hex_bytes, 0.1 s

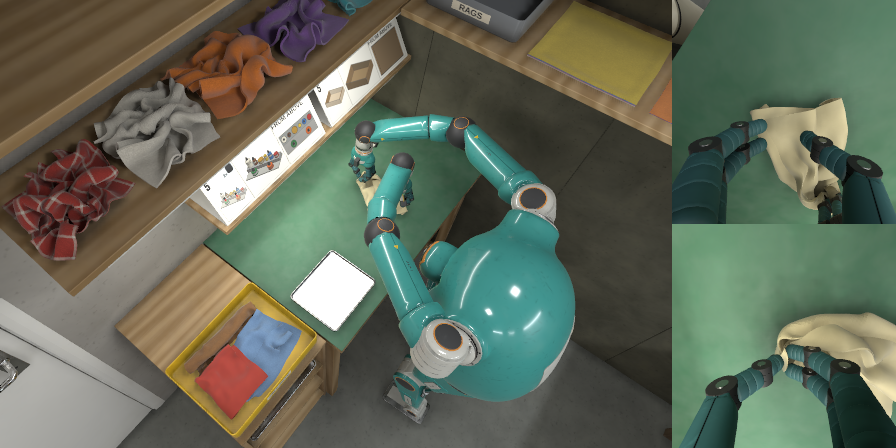R 110 1383 1024, -1 100 0, 81 1 -59, 0, tips 0 -9 144, 12 10 146, -12 8 145. L 223 1361 895, 3 100 7, -99 4 -11, 35, tips 0 26 145, 12 -26 147, -12 -26 147. Base. Camera 1422, 1 86 51, 100 -1 0

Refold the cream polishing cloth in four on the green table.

800800800800800800FFF8008008008008008008008008007E180482880881D729C338007F380280080080080080C802800800800
